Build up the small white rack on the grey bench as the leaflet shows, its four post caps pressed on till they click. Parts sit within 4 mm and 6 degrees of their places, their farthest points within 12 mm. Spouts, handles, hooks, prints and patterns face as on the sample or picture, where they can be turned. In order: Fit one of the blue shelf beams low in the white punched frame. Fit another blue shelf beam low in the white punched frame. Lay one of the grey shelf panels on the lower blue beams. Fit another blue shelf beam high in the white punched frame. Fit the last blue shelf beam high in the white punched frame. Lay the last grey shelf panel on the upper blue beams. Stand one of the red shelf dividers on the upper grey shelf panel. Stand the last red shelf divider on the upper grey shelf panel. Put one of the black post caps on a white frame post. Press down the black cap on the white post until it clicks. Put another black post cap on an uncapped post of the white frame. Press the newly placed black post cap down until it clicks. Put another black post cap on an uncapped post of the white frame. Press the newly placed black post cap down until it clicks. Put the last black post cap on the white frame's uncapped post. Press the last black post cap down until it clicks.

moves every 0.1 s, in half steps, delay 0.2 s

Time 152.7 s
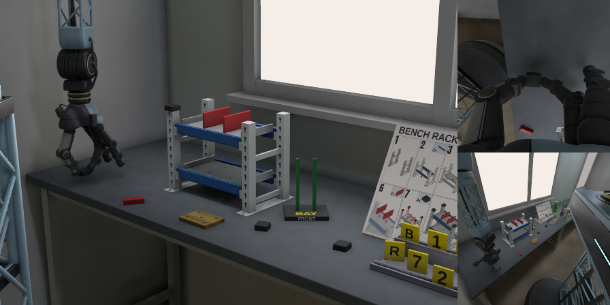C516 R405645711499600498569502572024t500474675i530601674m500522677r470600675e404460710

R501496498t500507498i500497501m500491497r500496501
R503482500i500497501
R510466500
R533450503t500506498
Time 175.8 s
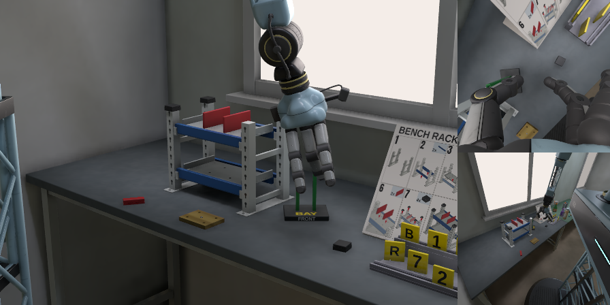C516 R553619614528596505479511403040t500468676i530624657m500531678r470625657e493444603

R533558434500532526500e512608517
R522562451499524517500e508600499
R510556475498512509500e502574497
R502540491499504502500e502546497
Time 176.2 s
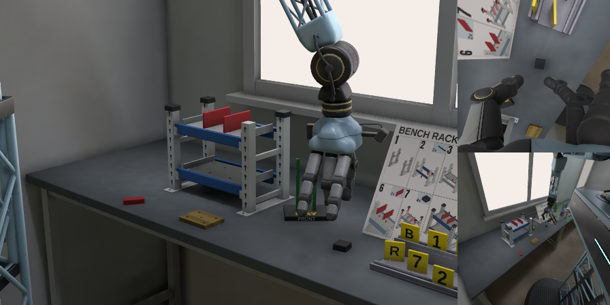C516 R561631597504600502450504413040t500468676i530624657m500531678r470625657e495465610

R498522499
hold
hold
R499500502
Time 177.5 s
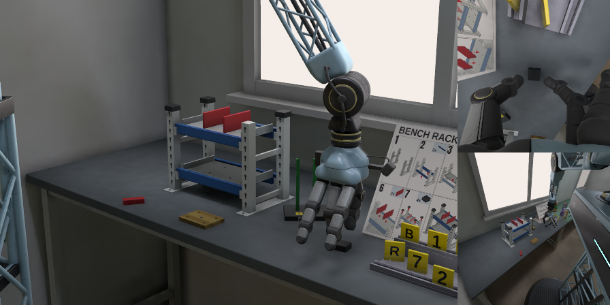C516 R562644594501600502445502417040t500468676i530624657m500531678r470625657e496481610

R500524500t500505500m500495500
R498520499m500495500
R500510500t500505500m500495500
Rt500503499m500496499r500499501
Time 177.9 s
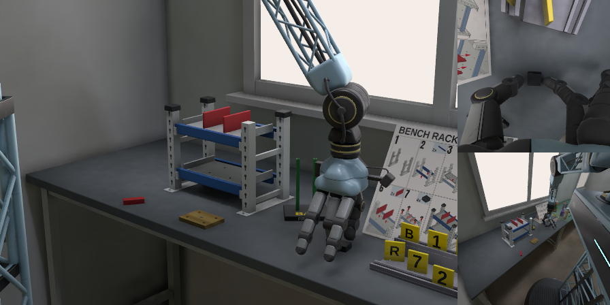C516 R562650595500600502445502417037t500469676i530624657m500529678r470625657e495487609

Rt500510497i500496503m500483495r500495505
Rt500517494i500494505m500472490r500493506
Rt500517494i500492506m500474490r500493506
Ri500492506m500477491r500492506
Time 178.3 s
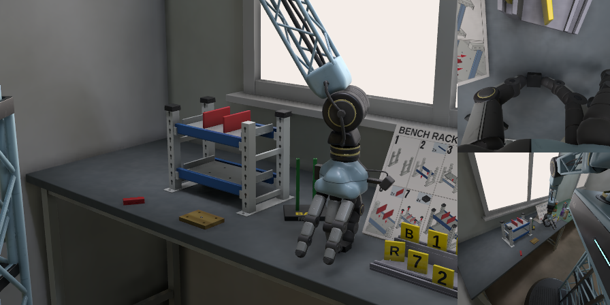C516 R562651594500600501444501417026t500474675i530623658m500523677r470624658e495488609

R498496499t500514495i500492506m500480493r500492506
R498486499t500513496i500492505m500482494r500492506
R500478500t500512496i500492505m500483494r500492505
R499476502t500511497i500492505m500484495r500492505
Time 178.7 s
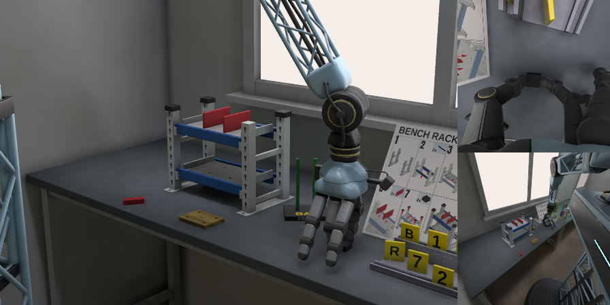C516 R562651594501600502445502417023t500475675i530614665m500522677r470614666e495488609

R499480502t500510497i500493504m500485495r500494504
R500484500i500493504m500486495r500494504
R500490500t500509497i500494504r500496502
Rt500508498i500495503m500488496r500499500
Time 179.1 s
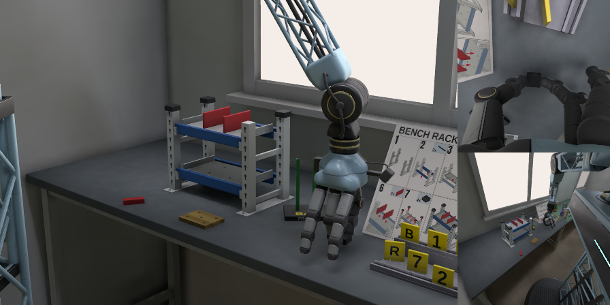C516 R561646595501600502445502417024t500475675i530604671m500522677r470605672e496483609

R500498500i500494503r500500499
Rr500498501
Rt500508498m500489497r500496502
Rt500507498m500490497r500495502
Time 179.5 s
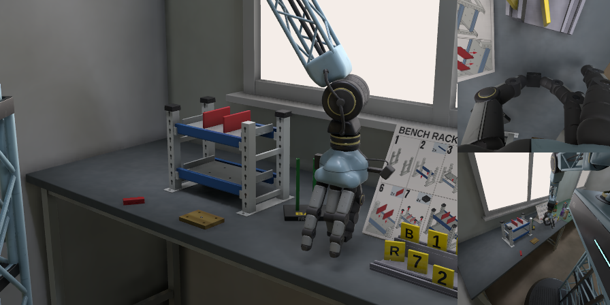C516 R562645594501600502445502417024t500475675i530597675m500522677r470601673e496482610

R499492502t500506498m500491497r500497501
R498476503500498500500t500505498m500492497r500497501
R489458511500492500500m500492498
R477448523500482500500m500493498
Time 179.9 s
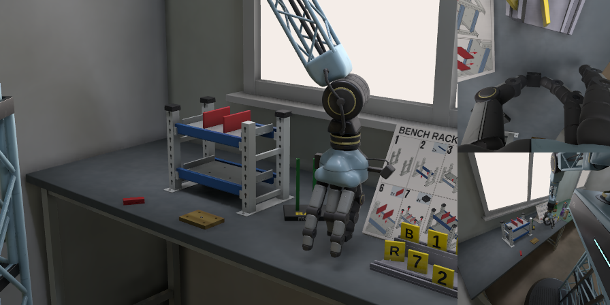C516 R562645594501600502445502417024t500475676i530595676m500523677r470596676e496481610

R465440539500470500500t500506498m500492497
R453436552500460500500m500491497
R444432563499452502500t500507498m500490497
R440426565499448502500m500489497
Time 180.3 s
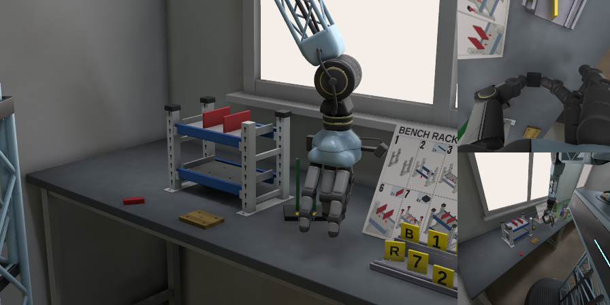C516 R557634599501600502456502410025t500475675i530595676m500523677r470595676e495468612

R437424568499448502500
R436424570500448503500
R438426571500446503500m500490497
R438426571500446503500
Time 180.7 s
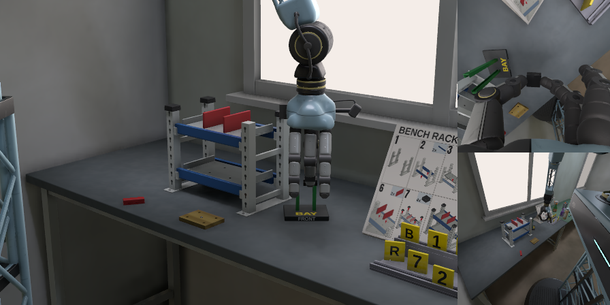C516 R544619613501600502492502400024t500475675i530595676m500522677r470595676e491447618

R439426569500448503500t500506498m500491497
R441424570500448503500
R442432572500448503500m500492498e460432525
R443448574500450503500e464448528
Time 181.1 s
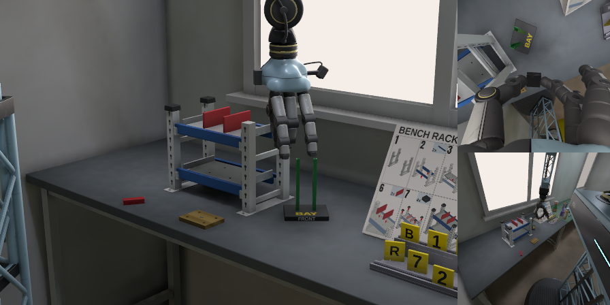C516 R531602628500600502532502405025t500475675i530595676m500522677r470595676e483428624

R447470568500456503500e471466531
R456488560499464502500e481484528
R469506544499474502500t500505499e491500521
R486522522502488501500e503516512
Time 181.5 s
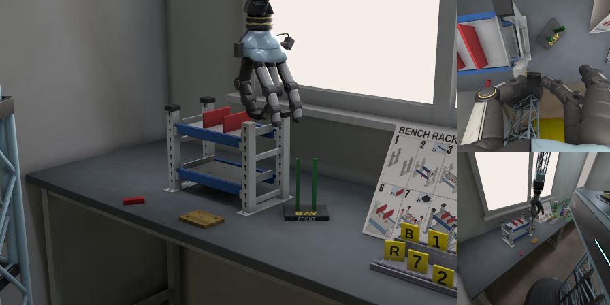C516 R518591644498600501564502423025t500475675i530595676m500523678r470595676e474416631

R495522506502496501500m500492498e509518505
R500512500t500505499i500501500m500493498r500501500
R500502500t500504499i500502499m500494498r500502499
Rt500503499i500505498m500495498r500504498
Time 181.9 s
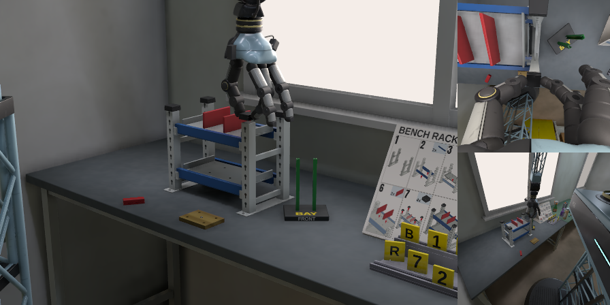C516 R514594650497600501573503432025t500475676i530595676m500523678r470595676e474418634

Ri500507497m500496498r500506497
Rt500502499i500508496m500496499r500508496
Rt500504499i500506496m500495499r500507496
Rt500505499i500501499m500492498r500502499
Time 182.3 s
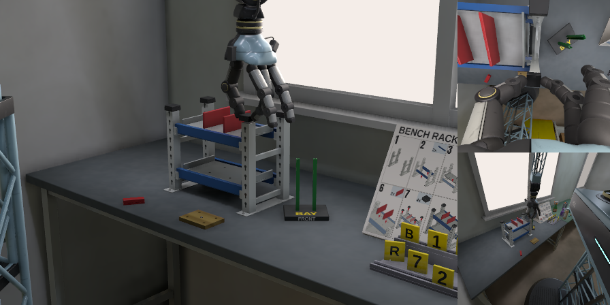C516 R514594650497600501573503432025t500474676i530600674m500523678r470599674e474418634

Rt500506498i500496502m500491497r500496502
R500502500i500494503r500493503
R500506500501500498500t500505499m500493498
R500508500t500504499i500498501m500494498r500499501
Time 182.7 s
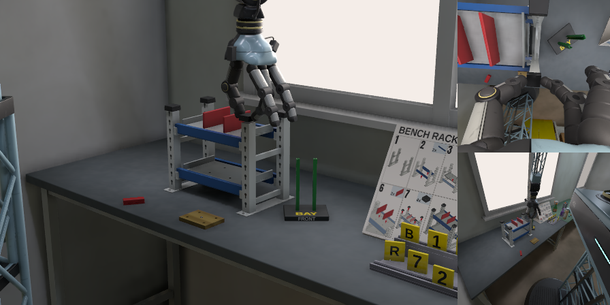C516 R514594650497600501573503432025t500475676i530603672m500523678r470603672e474418634

R501510498i500501500r500502499
R500510500i500503499r500503499
R500510500i500503498m500495499r500503498
R500508500t500504499i500503498r500504498
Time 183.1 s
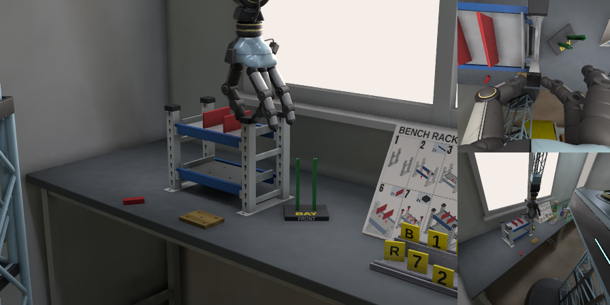C516 R514596650498600502573503432025t500474676i530599674m500523678r470599674e475419634

Ri500503498
Ri500503498r500503498
Rt500503499i500503498r500503498
Ri500503498m500495499r500503498
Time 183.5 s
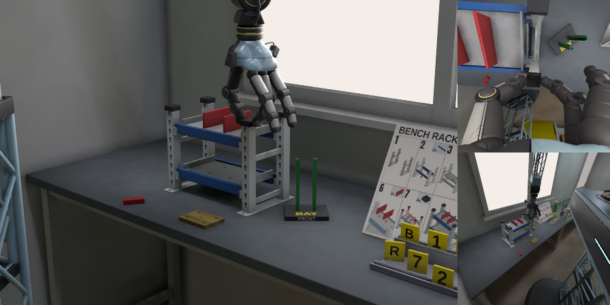C516 R514597650498600502573503432025t500474676i530603672m500523678r470604672e476421634

Ri500503498m500496499r500503498
Ri500503499r500503498
Rt500501500i500501500m500498500r500501500
Rt500500501i500498501m500499500r500498501
Rt500499500m500501500
hold
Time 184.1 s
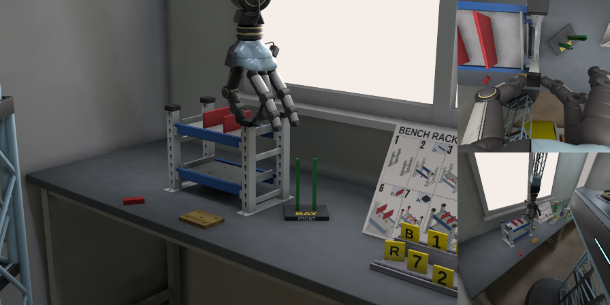C516 R514597650498600502573503432027t500474676i530607670m500523678r470608669e476421634

Rt500499500m500501500
Rt500498500m500501500
R500498500t500494500i500501499m500505500r500502499
Ri500510494m500506500r500509494
Ri500514491r500511493
Ri500514491r500511493
Ri500509493r500508494
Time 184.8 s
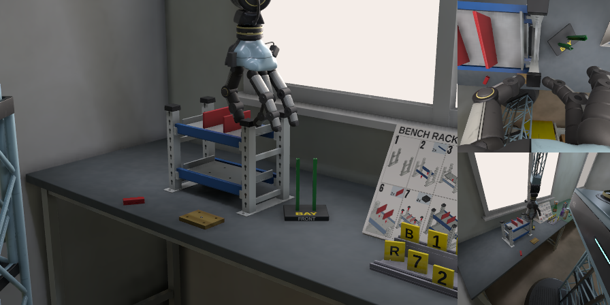C516 R514597650498600502573503432036t500469676i530608668m500528678r470608669e476421634

Ri500505496r500508494
R500494500i500503497
R500484500
R495478504r500501499
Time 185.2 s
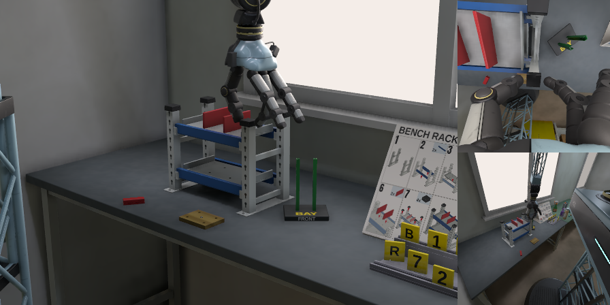C516 R514597650498600502573503432040t500467676i530623659m500531678r470621660e476421634

R490478507
R483482515
R473492525
R473502525
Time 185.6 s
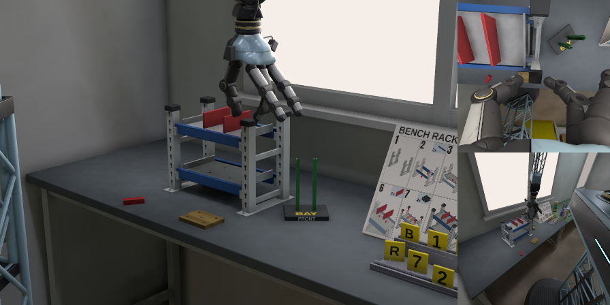C516 R513594650498600502573502432040t500467676i530624657m500531678r470624657e474417634

R484508518
R495512506
R498516499
R498516499
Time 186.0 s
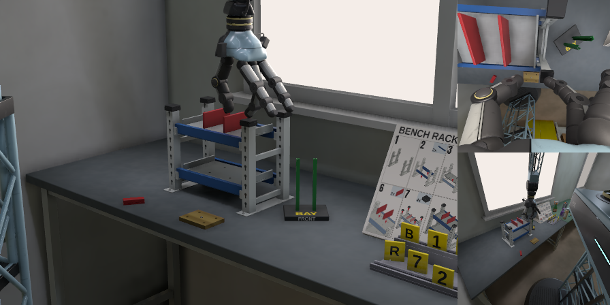C516 R509593655498600502573502432040t500467676i530624657m500531678r470625657e471416638

R497522500
R496526502
R496530502m500503503
R495530504m500504505
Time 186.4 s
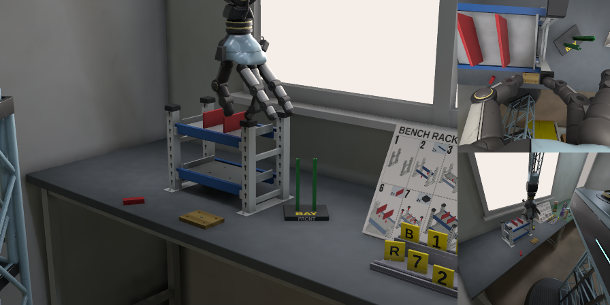C516 R509595654499600501573501432038t500467676i530624657m500528676r470625657e472418639

Rm500505506
Rm500506507
Rm500507508
Rm500508508
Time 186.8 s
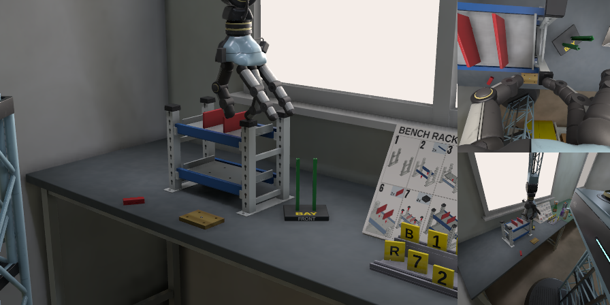C516 R509596654500600500573500432037t500467676i530624657m500527674r470625657e471418641

R494524505m500509508
R494514505m500510508
R495504504m500511507
R497498500
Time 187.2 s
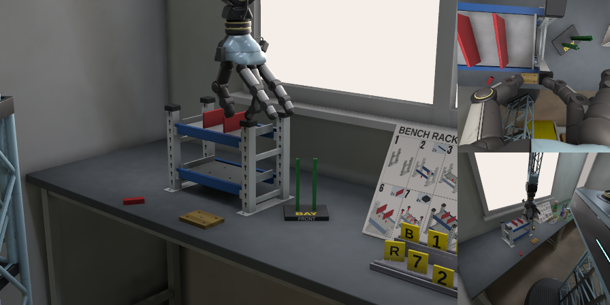C516 R509595654501600500573499432037t500467676i530624657m500527676r470625657e470418642

R500488500m500510504
R501474498m500509502
R500458497t500501500m500499498
R497442498503500500500t500497500m500496496
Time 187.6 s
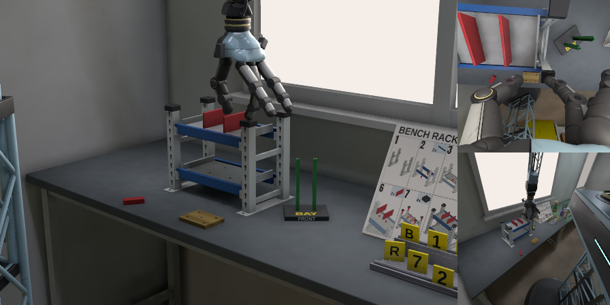C516 R509593655499600501573501432045t500467676i530624657m500535683r470625657e470416640

R491432495509502492500t500494500m500500496
R483426492520502480500t500490500m500506498
R480432487525502474500t500489500m500509499
R483446487524502476500t500488499m500511499
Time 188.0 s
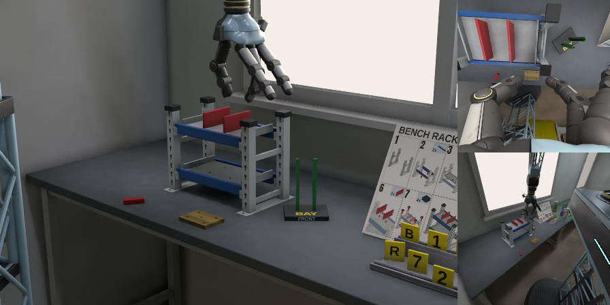C516 R508582655501600504573502431046t500465676i530624657m500535679r470625657e466406635

R488458493523502477500t500488499m500511499
R489460494523502477500t500492500e503478391
R486452492523504477500t500495500m500504500
R483446492523502480500
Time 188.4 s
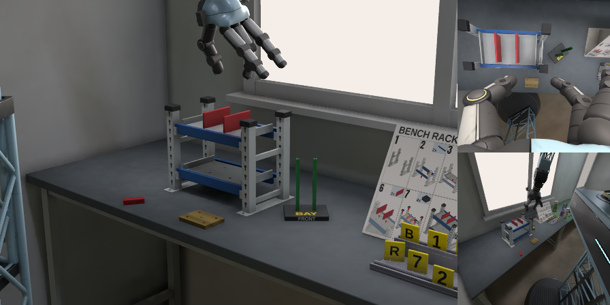C516 R505569653520596521572500431071t500452676i530624657m500547678r470625657e464393612

R488456493517502485500
R492470494510502493500
R496486499505500496500
R497496500
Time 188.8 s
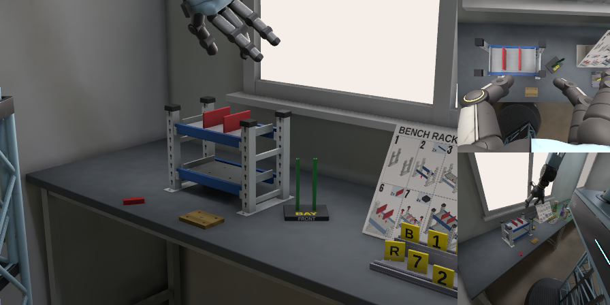C516 R502558651534588533571499429080t500448676i530624657m500551678r470625657e461388594

hold
hold
hold
R500500500
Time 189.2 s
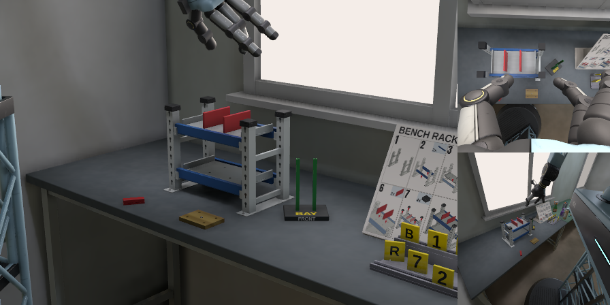C516 R502556651536587535571499429080t500448676i530624657m500551678r470625657e461388591

hold
hold
hold
hold
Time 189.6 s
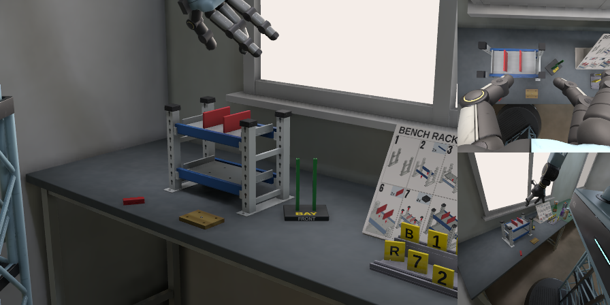C516 R502556651536587535571500429080t500448676i530624657m500551678r470625657e461388591

hold
hold
hold
hold
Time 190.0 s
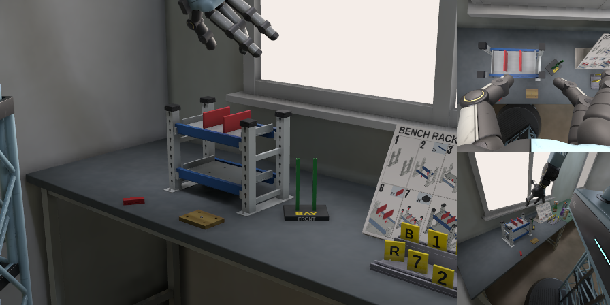C516 R502557651536587535571500429080t500448676i530624657m500551678r470625657e461388591

done
